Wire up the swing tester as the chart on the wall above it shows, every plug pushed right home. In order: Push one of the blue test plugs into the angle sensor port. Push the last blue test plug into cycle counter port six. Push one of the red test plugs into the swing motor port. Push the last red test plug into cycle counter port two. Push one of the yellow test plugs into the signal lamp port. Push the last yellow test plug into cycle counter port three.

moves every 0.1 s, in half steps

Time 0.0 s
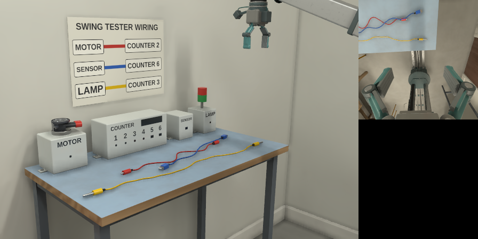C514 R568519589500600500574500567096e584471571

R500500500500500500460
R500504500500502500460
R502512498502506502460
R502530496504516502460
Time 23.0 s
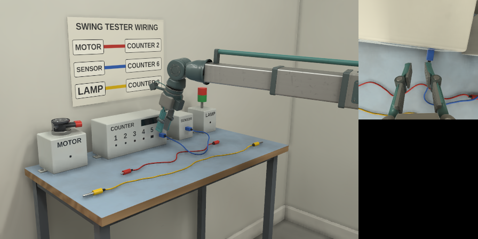C514 R484588576473594520559500581026e522536553

R479484433500452500500
R475488433500452500500
R473492433500454500500
R473496435500454500500
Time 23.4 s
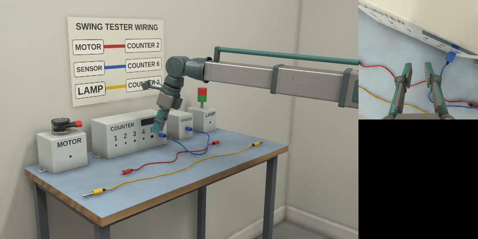C514 R480586565468594512533499594026e521534547

R471498435500454500500
R471500435498452500500
R471502435498452500500
R471504435498452502500
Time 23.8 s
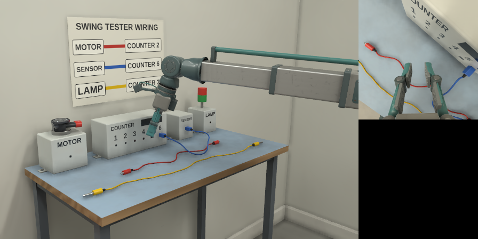C514 R475586553466594502506500600026e517534542

R469504434500454502500
R469504434500454500500
R468506436500454500500
R470508437500452500500
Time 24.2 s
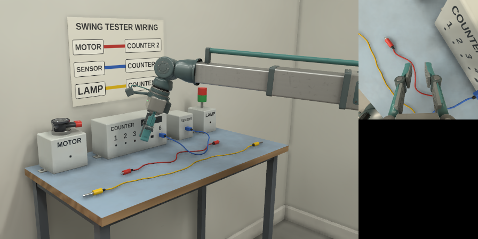C514 R470587542467594493478500597026e513534537

R470510437500452500500
R470510437500452500500
R470512437500454500500
R470516437498454500500
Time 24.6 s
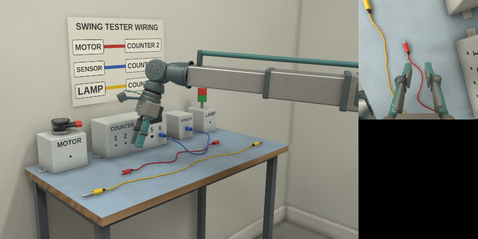C514 R465589531470594484451500587026e506536532

R472520441498456500500
R477526449498458500500
R482528460500464500500
R489528473500476500500
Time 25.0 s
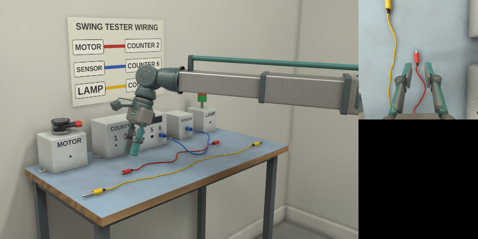C514 R461593522475594477432500573026e499540527

R494524485500488500500
hold
R500506500500498500500
R500502500
hold
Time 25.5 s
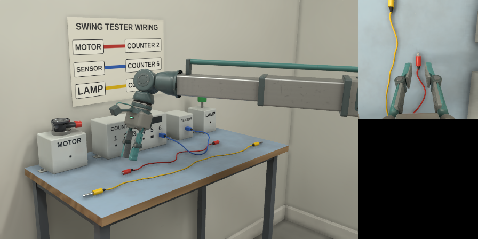C514 R461596521476594476429500570026e498542526

R500500500
R500500500
R498506500
R496514498
R494528495
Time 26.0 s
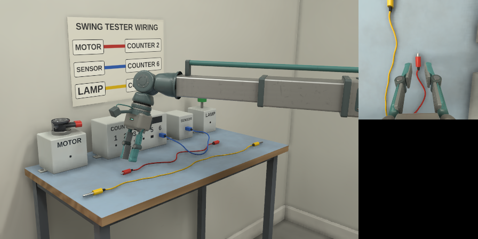C514 R460597521476594476429500570026e498543526

R493538493500502500500
R495542493
R496538496
R498528498
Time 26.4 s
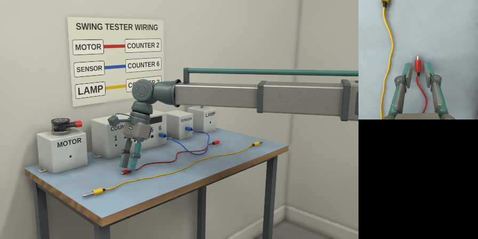C514 R460604520476594476430500571026e497549525

R500518500
R500510500
hold
hold
R500500500500500500474
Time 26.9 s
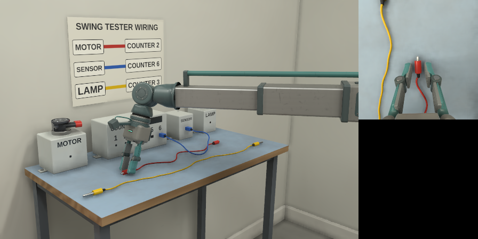C514 R460606520476594476430500571026e497551525

hold
hold
hold
hold
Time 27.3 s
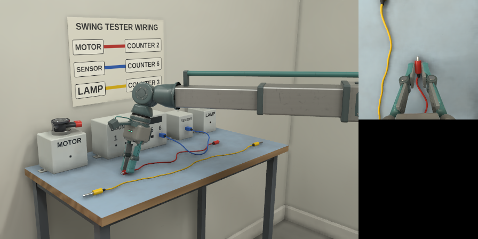C514 R460606520476594476430500571013e497551525

hold
R500494500
R498484498500502500500
R494466495500508500500
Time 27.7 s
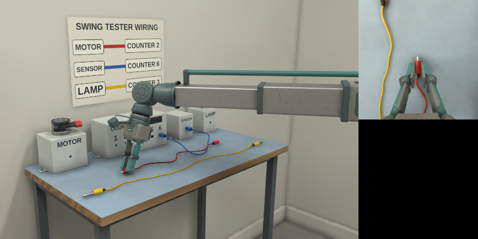C514 R459604520476594476430500571013e497550525

R487448489500520500500
R474436479500532500500
R457434467500542500500
R444442458500544500500
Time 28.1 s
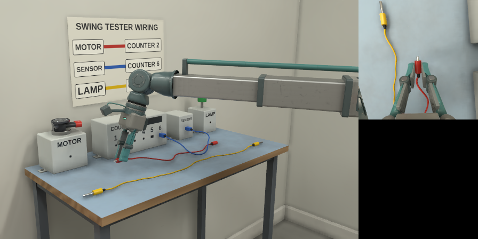C514 R454594516472594481445500583013e495542520

R435452451500546500500
R431464445500546500500
R428474442500546502500
R426482440500546502500
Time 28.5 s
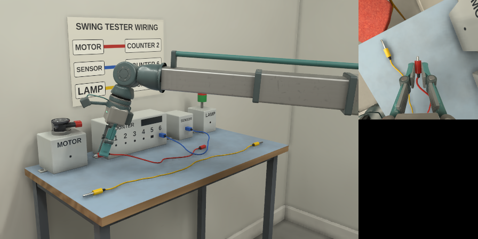C514 R443587507468594490470500595013e487535508

R426488440500546502500
R426492442500546500500
R424494442500546500500
R423496444500546500500
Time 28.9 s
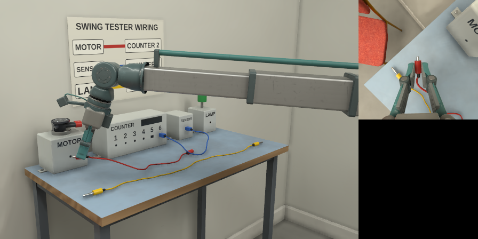C514 R430586496466594499497500600013e475534495

R421496444500546500500
R430498458500546500500
R443502484500546500500
R472506519500544502500
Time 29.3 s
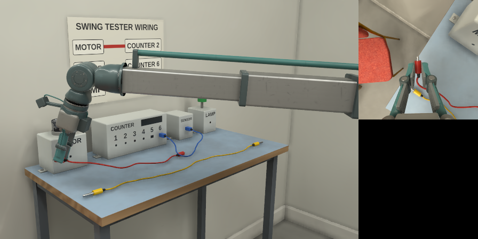C514 R418586490467594508524500597013e463533483

R507510551500544502500
R532512574500546502500
R541516585500546500500
R533520588500546500500
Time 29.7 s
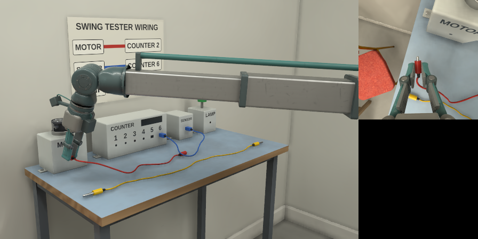C514 R423588502470594517549500587013e464535488

R521528589500546498500
R508530581500542498500
R493532568500536500500
R485530551500528500500
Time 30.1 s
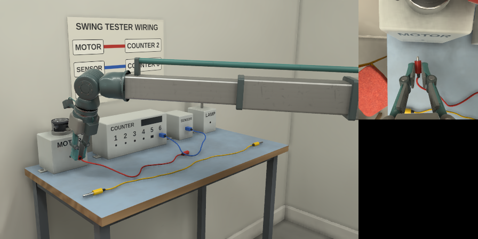C514 R423593516475594523569500572013e463540497

R484524537500518500500
R488516523
R493508511
hold
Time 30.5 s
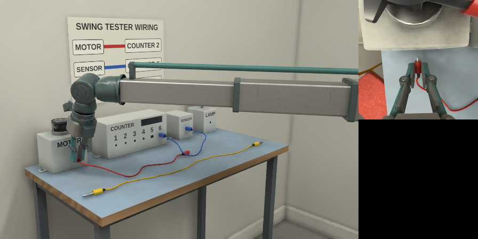C514 R421596520477594525573500568013e459543501

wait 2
R496498504500502500500
R491498509500504500500
R486498515
R484500516
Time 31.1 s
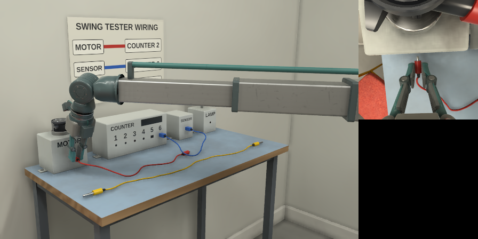C514 R420596521477594525574500567013e458543502

R484500516
R484500516
R484500516502500502500
R482500520
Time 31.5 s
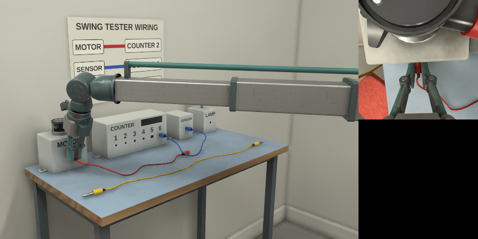C514 R418596523478594525574500567013e455543504

R480500520504500504500
R480500522
hold
R482502520
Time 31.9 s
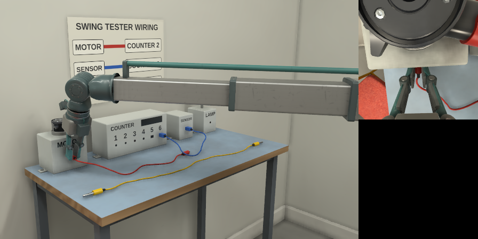C514 R417596524478594525574500567013e454543505

hold
hold
R493502507
R500502500502500502500
hold
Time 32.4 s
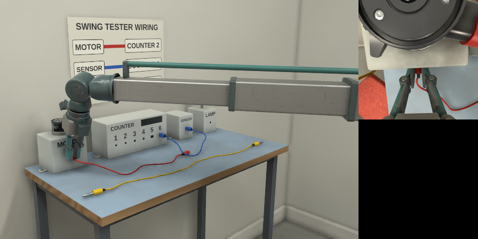C514 R417596524477594525574500567013e455543505

R500502500500500500512
hold
hold
hold
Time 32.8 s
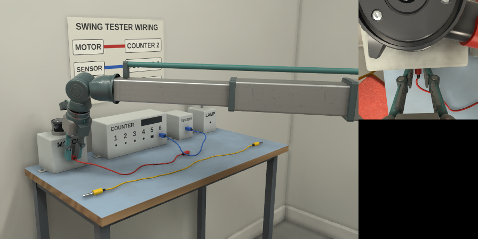C514 R417596524477594525574500567025e455543505

R502498500
R506490497
R517478496
R538462498
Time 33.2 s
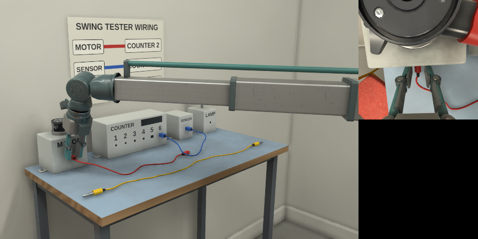C514 R418595523477594525574500567025e456541504

R564454505500502500500
R589456515498512498500
R602468525494526495500
R607478533493536493500
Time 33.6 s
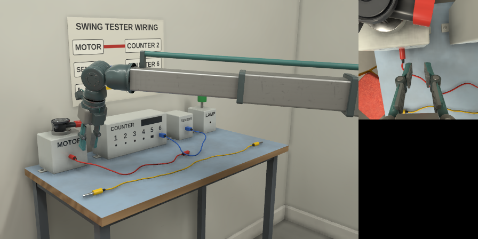C514 R431587525480595525578500562025e467535506

R608486540491542493500
R608494542490542495500
R608498545488544495500
R606502545488544495500
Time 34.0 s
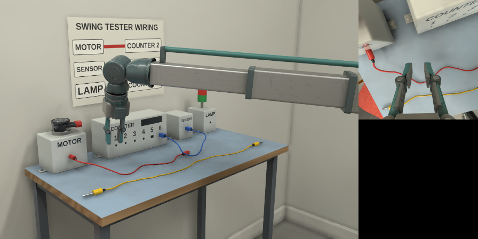C514 R450586533489596524591501541025e481532513

R606504547488544495500
R606506547488544497500
R606508545488544497500
R606510547488544499500
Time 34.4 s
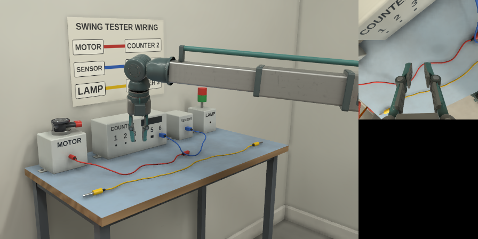C514 R468587541497598519599501515025e494532522

R604514547488542499500
R604518545488542499500
R600522545488542499500
R589528537490538501500
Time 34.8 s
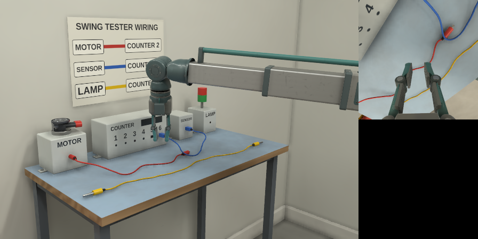C514 R486589549501599512599500490025e509534533

R571534532492532501500
R548532521496522502500
R525528513498512500500
hold
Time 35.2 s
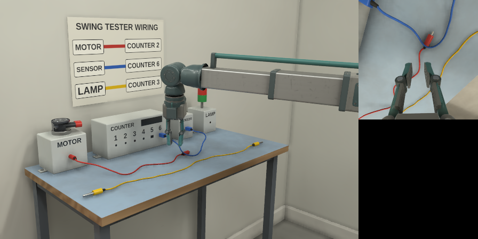C514 R496595553502600508597500475025e518539538

R504508502
hold
hold
hold
R498508500500500500493
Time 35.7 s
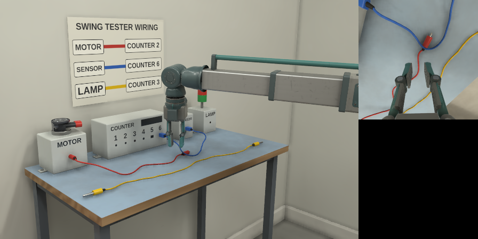C514 R497596554502600508597500474025e518540538

R498516498
R498530498500498500500
R500540498
R500544498
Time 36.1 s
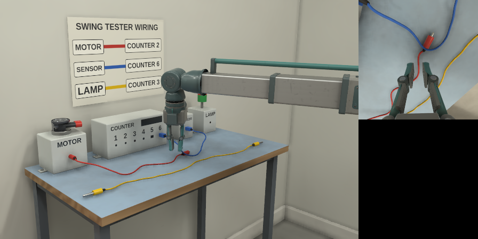C514 R496600553502600508597500475018e518543538

R500540498
R500530500
R500518500
R500508500
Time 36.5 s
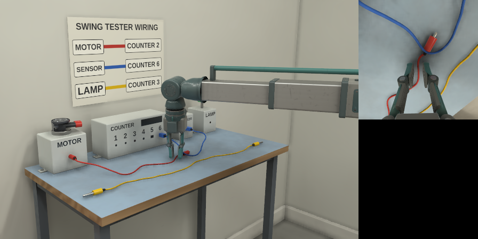C514 R496606553502600508597500475018e518549538

R500504500
R500502500500500500482
hold
hold
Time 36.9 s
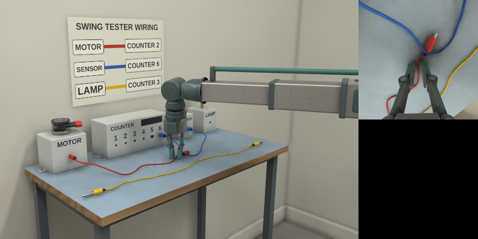C514 R496606553502600508597500475011e518549538

hold
hold
R492498501
R484498502
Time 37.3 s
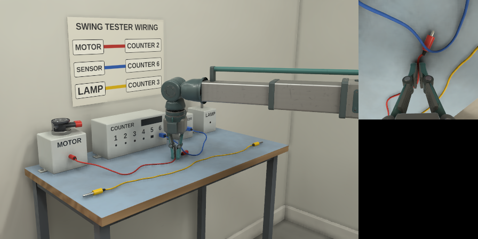C514 R496606553502600508597500475004e518549538

R466498500
R450498497
R441498488
R440500480
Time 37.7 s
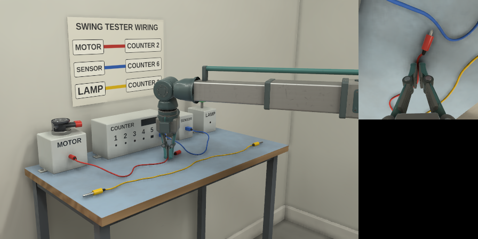C514 R489606553502600508597500475004e510549538

R448500476
R458500478
R471500485
R481500488500500500515
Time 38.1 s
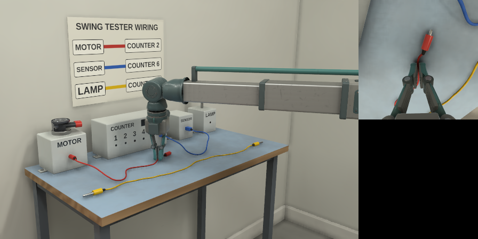C514 R481606549502600508597500475004e503549535

hold
hold
hold
hold
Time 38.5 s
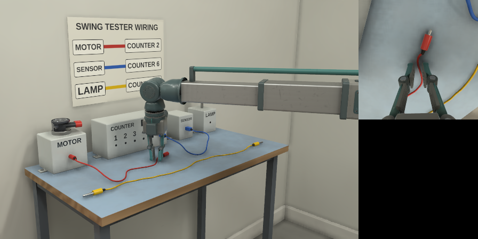C514 R480606548502600508597500475019e502549534

hold
R500498500500500500508
R500488500
R502476502
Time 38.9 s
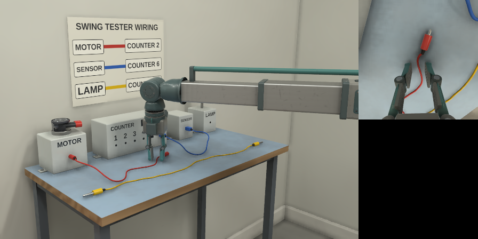C514 R480606548502600508597500475027e502548534

R504466504504508500500
R507464509508520499500
R509468511513530495500
R511474513515538494500
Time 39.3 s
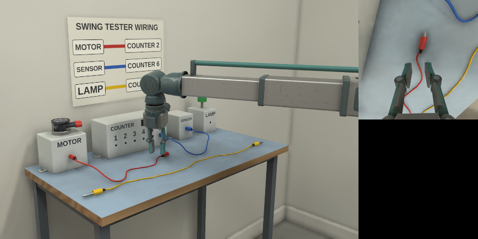C514 R481600549504599512594500466027e502543533

R512480517517540492500
R514482520517542490500
R516486522517542488500
R516490522517540488500
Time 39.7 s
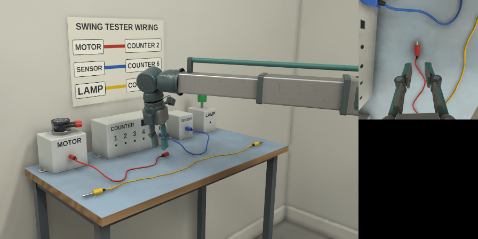C514 R483596553513597519583500444027e499541532

R516494520515536490500
R514498516511532491500
R511498511507524493500
R507500509505514494500
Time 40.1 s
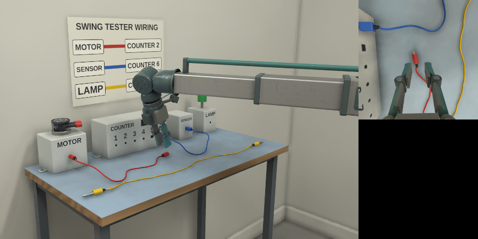C514 R486596556523595523570500429027e496542533

R503500506502506496500
hold
hold
hold
R500502500500498500500
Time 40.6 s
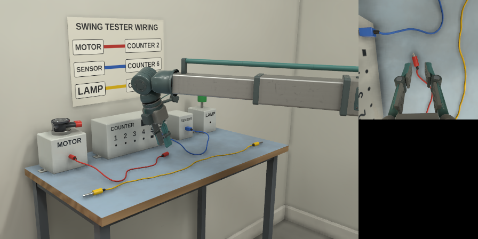C514 R486596556525594523568500427027e495542534

R502506502500492500500
R501514506500484500500
R501520508500476500500
R501526510500472500500
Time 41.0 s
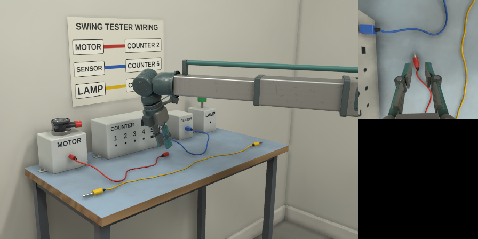C514 R486598557523594525574500432027e496544534

R501528508500472500500
R501532506500478500500
R502532504500486500500
R500528504
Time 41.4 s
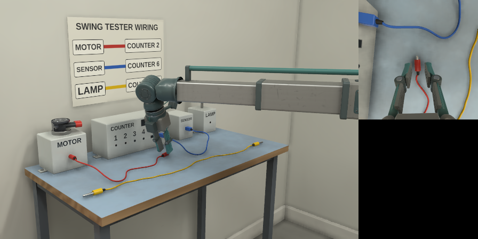C514 R486603558520594528582500443027e499549533

R500522502
hold
R500506500
hold
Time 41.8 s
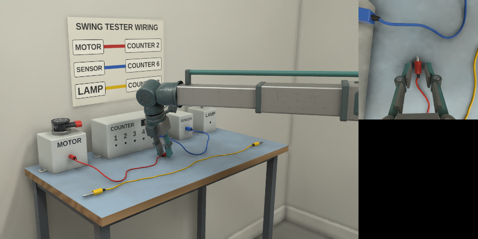C514 R486606559519594528583500444027e499551533

R500500500500500500474
hold
hold
hold
hold
